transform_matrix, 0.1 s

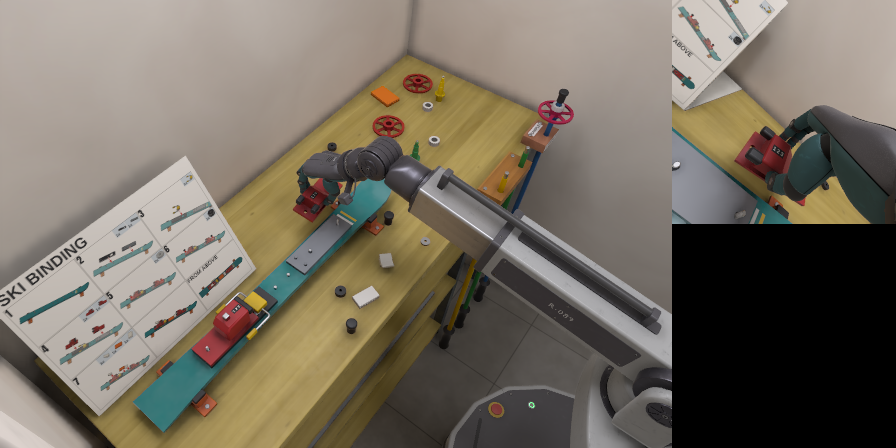R 774 -208 119, 18 -5 -98, 96 -20 18, 41, tips 15 17 122, 24 73 123, 6 73 123, -8 29 65, -17 31 56. Base. Camera 456 515 1019, 21 -58 -79, -94 -35 0
matrix: 0.203 0.963 0.176 0.774 0.979 -0.197 -0.050 -0.208 -0.014 0.182 -0.983 0.119; gripper: 0.041; thumb: 0.015 0.017 0.122; index: 0.024 0.073 0.123; middle: 0.006 0.073 0.123; ring: -0.008 0.029 0.065; little: -0.017 0.031 0.056
base: 0.000 0.000 0.000

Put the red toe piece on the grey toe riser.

matrix: 0.262 0.957 0.126 0.752 0.965 -0.260 -0.032 -0.166 0.003 0.130 -0.991 0.128; gripper: 0.026; thumb: 0.017 0.039 0.116; index: 0.023 0.060 0.121; middle: 0.006 0.063 0.120; ring: -0.008 0.029 0.063; little: -0.016 0.031 0.057
